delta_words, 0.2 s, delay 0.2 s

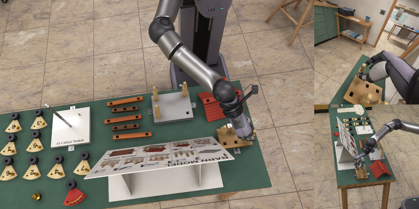R 256 846 285, 52 85 3, 7 -1 -100, 12, tips 13 22 105, 13 57 105, 6 37 62, -8 33 55. Base. Camera 958, -8 90 43, 100 9 0

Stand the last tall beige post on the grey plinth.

R close 12t500508500i501492500m500500500r500500500 B500500500
